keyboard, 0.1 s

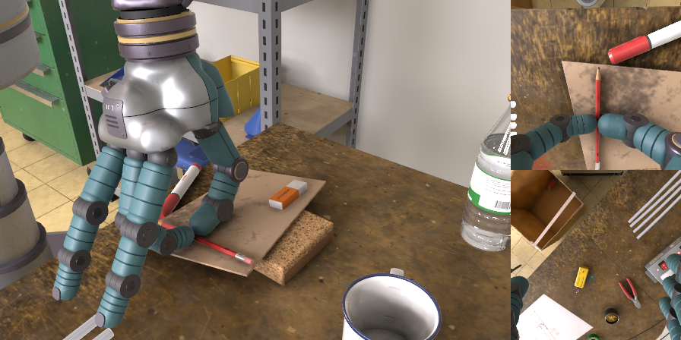R -474 64 78, 0 100 0, 100 0 9, 202, tips 0 -119 232, 37 116 235, 0 116 235, -37 116 235. L -92 408 475, 6 99 -15, 65 7 76, 1, tips 0 18 208, 37 -152 216, 0 -11 211, -37 -146 221. Camera 436, -2 54 84, 100 3 0

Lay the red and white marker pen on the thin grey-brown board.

L> r3 z16 index 0 -3 -2 ring 0 2 1
